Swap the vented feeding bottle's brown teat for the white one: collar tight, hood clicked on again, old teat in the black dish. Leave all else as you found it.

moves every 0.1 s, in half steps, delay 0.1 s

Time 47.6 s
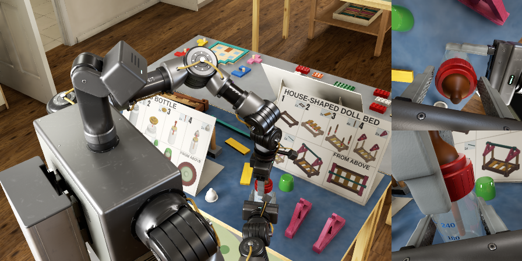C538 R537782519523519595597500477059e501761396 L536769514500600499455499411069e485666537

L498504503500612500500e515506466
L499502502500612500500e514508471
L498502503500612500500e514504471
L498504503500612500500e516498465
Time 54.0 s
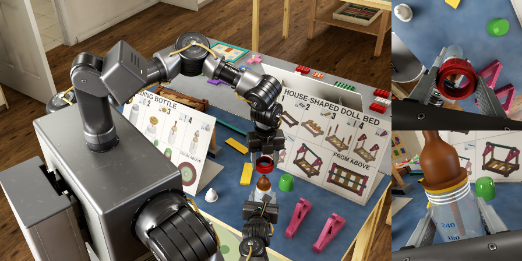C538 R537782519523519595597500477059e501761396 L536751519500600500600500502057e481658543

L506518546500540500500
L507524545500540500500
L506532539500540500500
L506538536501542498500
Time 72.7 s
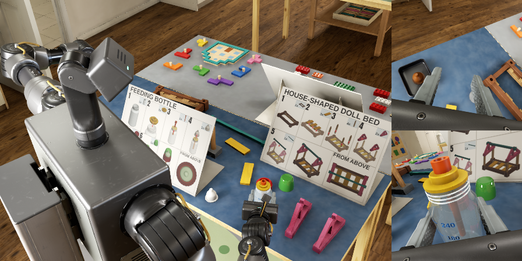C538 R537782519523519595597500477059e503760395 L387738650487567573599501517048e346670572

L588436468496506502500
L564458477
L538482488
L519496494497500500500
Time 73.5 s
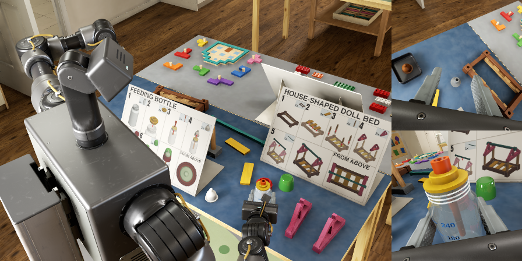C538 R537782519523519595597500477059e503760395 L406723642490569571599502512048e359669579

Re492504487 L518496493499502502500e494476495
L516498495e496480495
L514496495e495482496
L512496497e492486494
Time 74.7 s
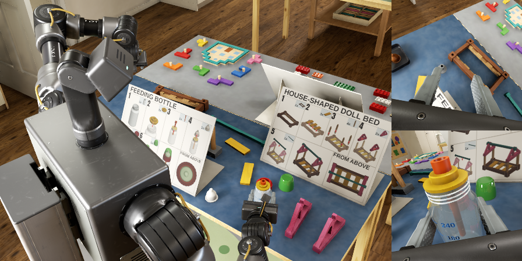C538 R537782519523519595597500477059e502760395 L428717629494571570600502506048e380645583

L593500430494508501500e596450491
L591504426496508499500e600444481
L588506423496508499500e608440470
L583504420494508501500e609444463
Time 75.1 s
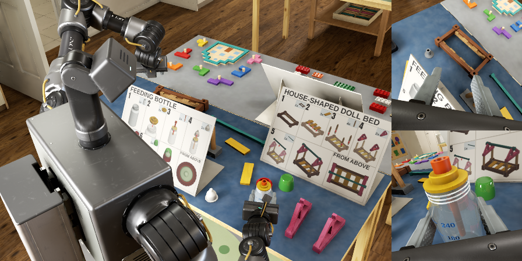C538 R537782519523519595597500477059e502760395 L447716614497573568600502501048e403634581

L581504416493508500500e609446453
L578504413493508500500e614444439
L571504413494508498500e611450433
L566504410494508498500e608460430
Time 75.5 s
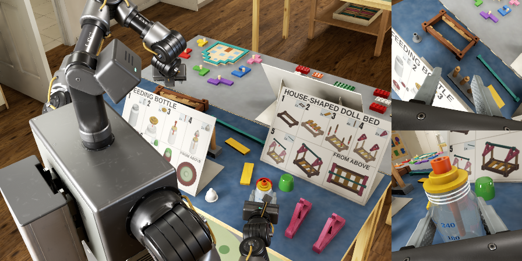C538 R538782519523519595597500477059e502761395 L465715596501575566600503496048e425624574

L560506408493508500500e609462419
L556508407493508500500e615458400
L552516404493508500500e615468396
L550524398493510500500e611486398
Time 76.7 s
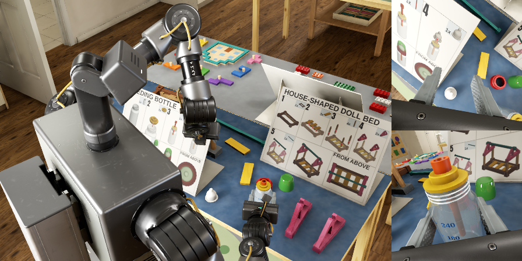C538 R537782519523519595597500477059e501761396 L491741541511581557598501479048e477636539

L501610448496506499500
L498610452496508499500
L496600458496508499500e534600446
L496578468496506499500e523576455
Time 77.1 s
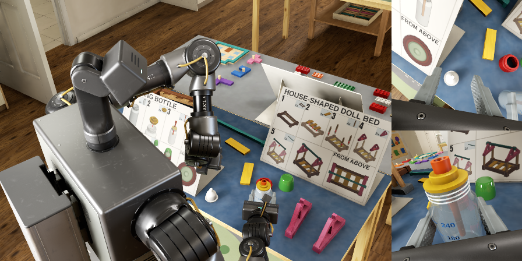C538 R537782519523519595597500477059e501761396 L491763530514583555597501474048e488657529

L499550482e516548465
L499524494
hold
hold
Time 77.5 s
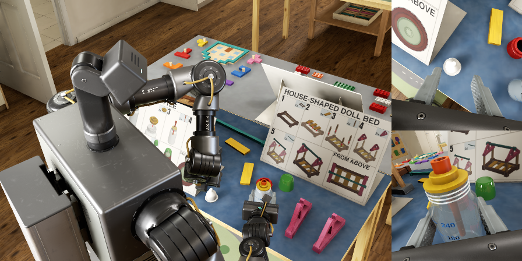C538 R537782519523519595597500477059e501761396 L491774525515583553596500472048e490669526

hold
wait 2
L500500503
hold
L499500504
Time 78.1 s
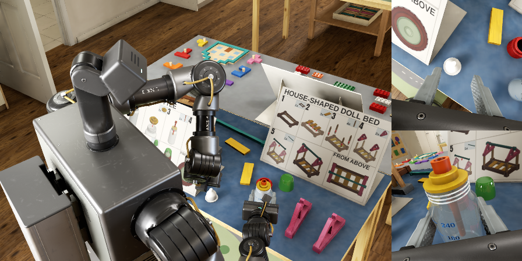C538 R537782519523519595597500477059e501761396 L491774525516583553596500472048e490669527

hold
hold
hold
L501520508500500500508
L501538516
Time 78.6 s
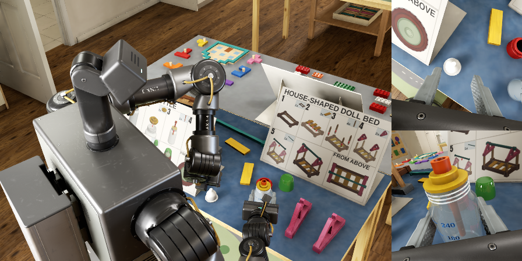C538 R537782519523519595597500477059e501761396 L491773525516583553596500472048e490669527

L500562524
L502576531e492568507
L504580532e485574517
L504572532
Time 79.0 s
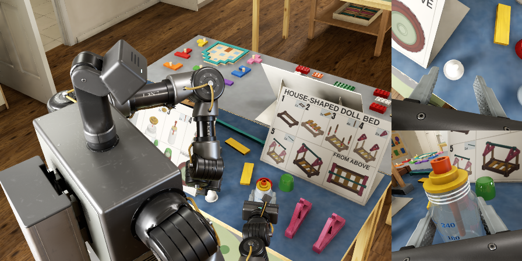C538 R537782519523519595597500477059e501761396 L491784529515583553596500472056e488678530

L506554526500502500500
L506538519e495532496
L503520512e499518494
hold
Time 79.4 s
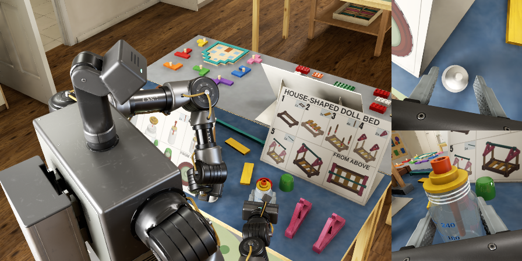C538 R537782519523519595597500477059e501761396 L492795534515583553596501471056e484689536

hold
hold
hold
L500504503500500500472
L500506503
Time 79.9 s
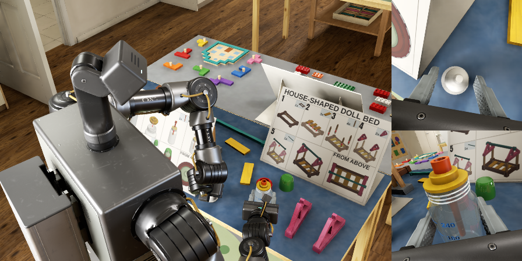C538 R537782519523519595597500477059e501761396 L492796534516583553596500471056e483690537

hold
L499504502498500499500
hold
hold
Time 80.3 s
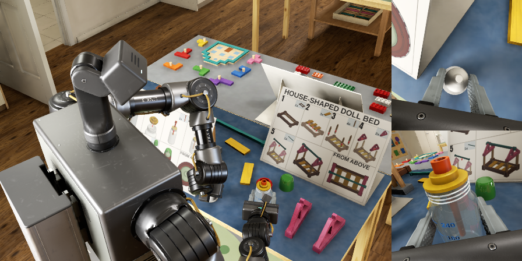C538 R537782519523519595597500477059e501761396 L492796534516583553596500471035e483690537

hold
L500480503500500500492
L500454503
L508424499
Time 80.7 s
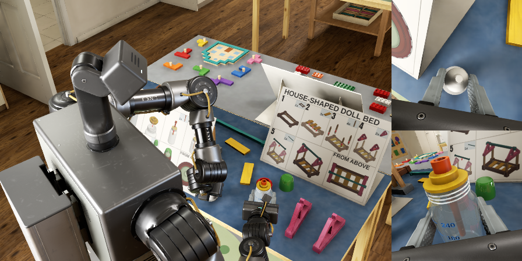C538 R537782519523519595597500477059e501761396 L492793534516584553596500471035e483689537

L515408496500504500500
L525414493502518501500
L530432492502532501500
L537446490500538500500e513438479
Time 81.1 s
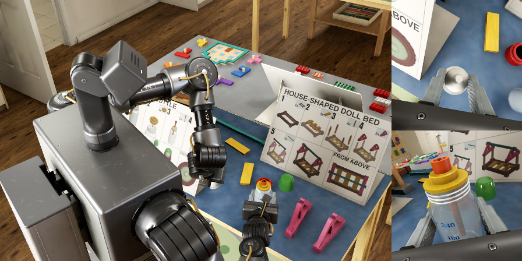C538 R537782519523519595597500477059e501761396 L496776532520583552593500464035e484674539

L542450486500540500500e506438485
L545452483500542500500e505440484
L545452483500542500500e500444490
L547456483500540500500
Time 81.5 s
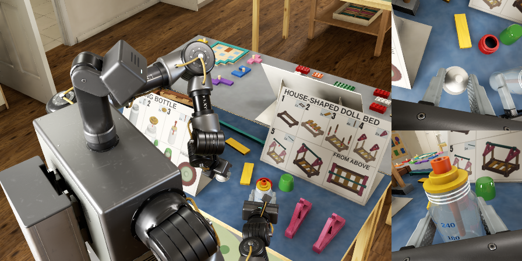C538 R537782519523519595597500477059e501761396 L504765529534583544579500439035e483663541

L551458481500540500500
L555466478498542499500e485486521
L558472478498542499500e483500527
L560480479498540499500
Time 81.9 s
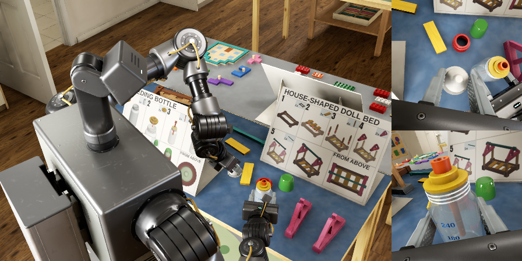C538 R537782519523519595597500477059e501761396 L515757524544583533559500419034e478656547

L562486476500540500500
L563492472500542500500
L564496470500542500500
L559502474497540500500
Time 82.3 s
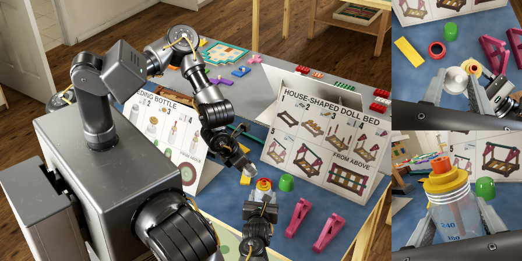C538 R537782519523519595597500477059e501761396 L527753518552583520534501406034e473656554

L554510477497534500500
L535528486498522499500
L514542495
L502534501e528516468
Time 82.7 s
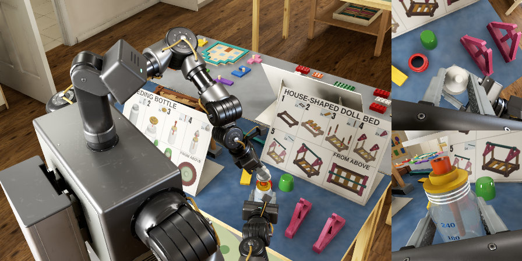C538 R537782519523519595597500477059e501761396 L537756514555583508515500401034e471660556

Le525500469
hold
hold
L498504503
L498510503
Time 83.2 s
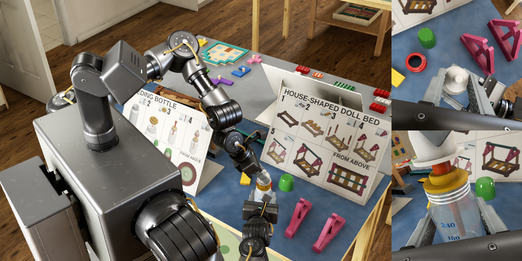C538 R537782519523519595597500477059e501761396 L537759514555583508515500401034e472662556

L498518503502502501500
L498522503
L499520502
L500518503
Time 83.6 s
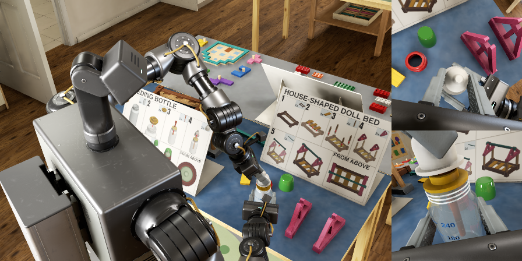C538 R537782519523519595597500477059e501761396 L537761514555583508514501401034e472664556

L500518503
L499516504
hold
hold
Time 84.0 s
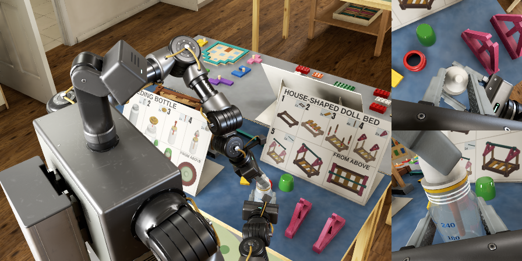C538 R537782519523519595597500477059e501761396 L537764514555583508514500401034e473666556

L498504503500500500540
L498504503500500500540
L498504503499500502540
L500504503499500502535
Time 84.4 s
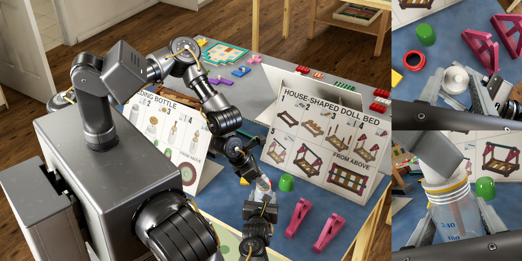C538 R537782519523519595597500477059e501761396 L536764514555583508515500401049e472667556

L500502503500500500500
L500504503
hold
hold
L498500503
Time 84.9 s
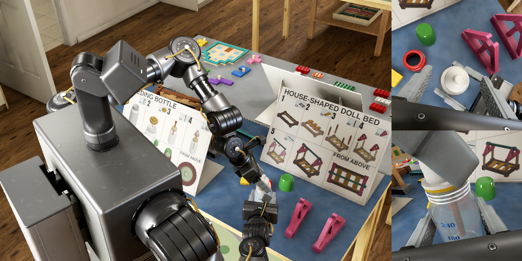C538 R537782519523519595597500477059e501761396 L537764514554583508515500401076e473667556

L489484502
L482466504
L484458523500504507500
L490464545498506516500
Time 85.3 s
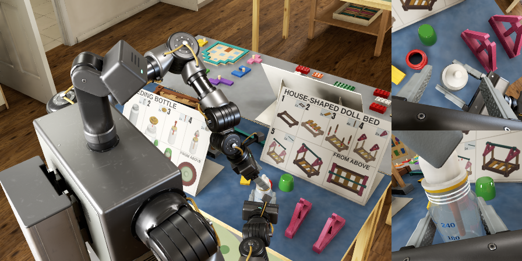C538 R537782519523519595597500477059e501761396 L534759514554584508514500401076e472664556

L507488565497510525500
L519514573496514532500
L524540572497516535500
L522556565500516534500e542536459
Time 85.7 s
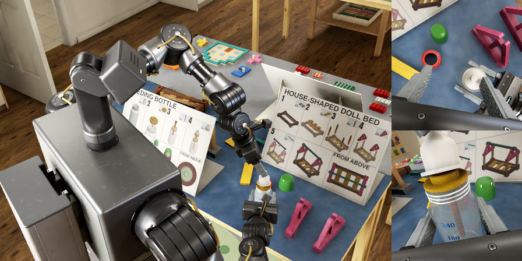C538 R537782519523519595597500477059e501761396 L536757526539592502506500400077e467658560

L513580564503514537500
L509610566507512538500
R503508502499498502500 L503508502501498498500
hold
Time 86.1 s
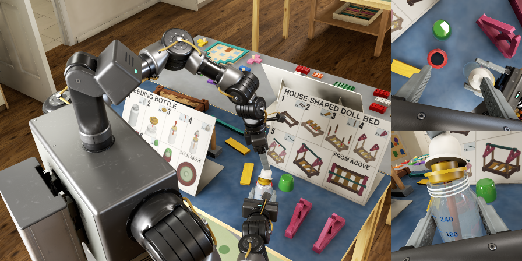C538 R537781521523519595597500476060e501760398 L539758533523597490496491401078e470662558

R504512495499500502500 L500502480510494490500
R504512495
hold
L502510501
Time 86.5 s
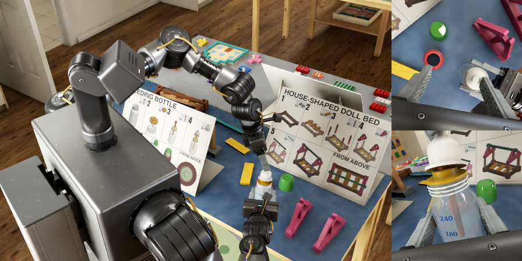C538 R538781521523518596597502477059e501761397 L539758530528596491498492400077e467661561

L497506500
L494508498
L495508494503500500503
L495508489502500501500
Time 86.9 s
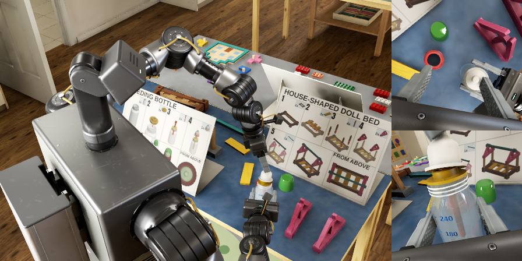C538 R538781520523518596597500476059e501760397 L539758529528596494498494400076e468661560

L495508486
L495502486
L493498485
L493496485
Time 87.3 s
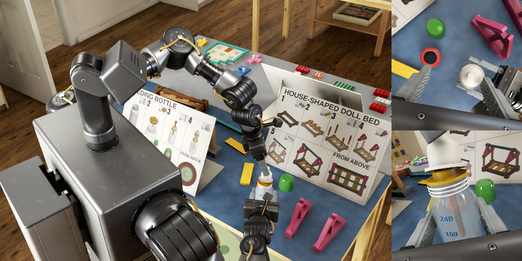C538 R538781520523519596597501476059e501760397 L538758526528596495498495400079e469661559

L493496485
L495494486
L495492484
L495494486
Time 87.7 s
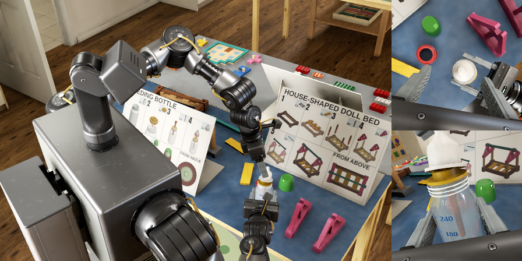C538 R538781520523519596597501476059e501760397 L537756523528596495498495400079e469659558

hold
hold
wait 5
R500512500
R498512499500500500500e515496476
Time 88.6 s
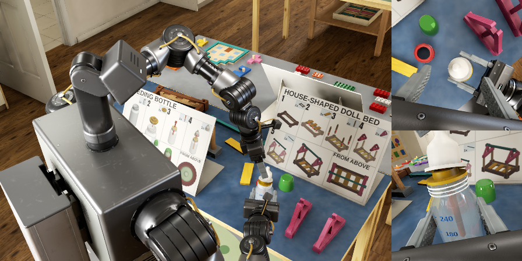C538 R538781520523519595597501476059e501760397 L536755521528596495498495400079e470659558

R500512497503500500500e519496474
R498512496504500498500e519496474
R498512496504500498500e514498473 L497502498501504496500
R498512496505500496500e514496473 L493498492503508490500
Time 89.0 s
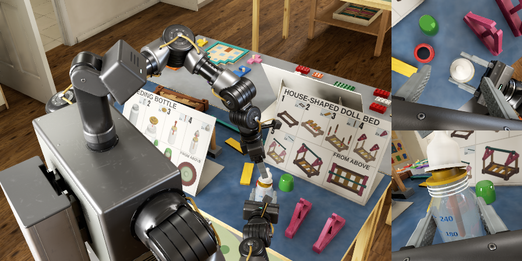C538 R538781520523514596597500476059e503760396 L536755521528596495498495400079e470659558

R498512496504500498500e514496473 L488494489502512487500
R498512496504500498500e515496476 L486494485502514484500
R498512496504500498500e515498476 L486498485502516484500
R498512496503500500500e515498476 L487502483502514484500e509496491
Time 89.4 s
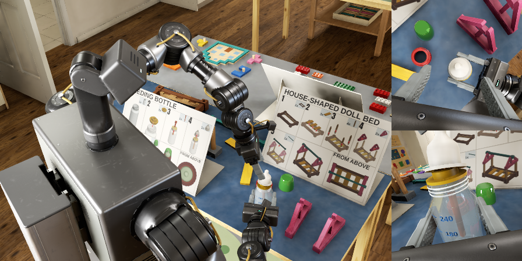C538 R538781519524508597597500476059e504759395 L534754517537593494489498401079e467658561

R498512499500500500500e516496477 L488504486501512486500e511498488
R498512499500500500500e518494479 L490506490500510490500
L494506495499506494500
hold
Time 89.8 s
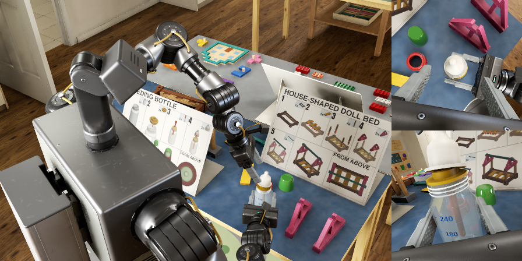C538 R537781518524505597597500476059e506759394 L532754514544589492481500402079e464658563

hold
hold
L505508506492502504483
L510514510486502509500
L515518513477500515500
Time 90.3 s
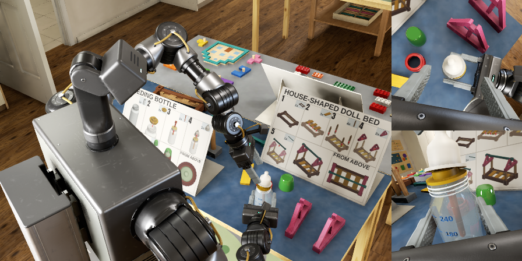C538 R537781518524505597597500476059e506759394 L532754514544589490481498402079e463659564

L519520511471500519500
L519526509477500515500
L518528503486500509500
L514532498
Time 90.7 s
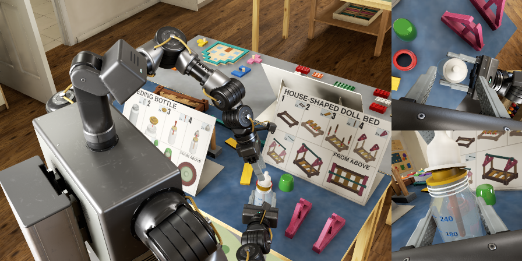C538 R537781518524505597597500476059e506759394 L535758516534591475482480404062e463664565

L512530497
L507524498
hold
hold
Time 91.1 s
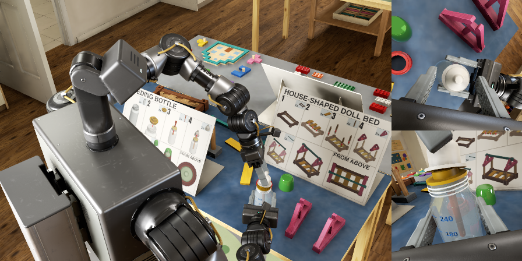C538 R537781518524505597597500476059e506759394 L538763515532591473482477404062e465669563

hold
hold
L500502503499500502466
hold
hold
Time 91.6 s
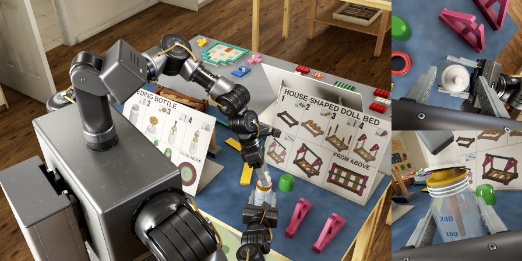C538 R537781518524505597597500476059e506759394 L538763515532591472482477404062e465669563

hold
hold
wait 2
L499504502500500500491
hold
